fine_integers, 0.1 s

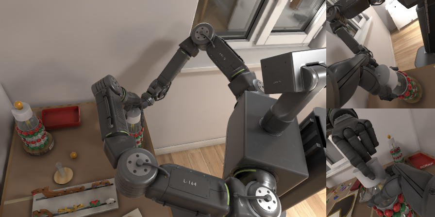R 488 -61 187, -24 91 -34, 97 26 0, 66, tips 13 -2 106, 17 76 105, 3 77 105, -10 78 102, -24 89 84. L 491 -65 244, -1 -1 -100, 57 82 -1, 36, tips 13 -7 105, 12 -72 105, 6 -37 53, -8 -35 47, -18 -34 43. Base. Camera 322 464 915, 7 -66 -74, -96 -26 14
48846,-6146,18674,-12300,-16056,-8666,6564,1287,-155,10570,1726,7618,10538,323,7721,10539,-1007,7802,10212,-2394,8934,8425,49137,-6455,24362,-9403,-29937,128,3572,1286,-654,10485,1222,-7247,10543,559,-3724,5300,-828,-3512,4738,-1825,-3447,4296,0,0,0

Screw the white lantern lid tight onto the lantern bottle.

48826,-6170,18639,-12311,-16038,-8621,5063,1287,1045,10670,1676,6508,10545,339,7199,10512,-991,7559,10185,-2406,8935,8424,49102,-6547,24398,-11072,-29411,97,3580,1386,-554,10485,1197,-7346,10541,559,-3608,5411,-830,-3411,4857,-1765,-3375,4343,6,-1,-2
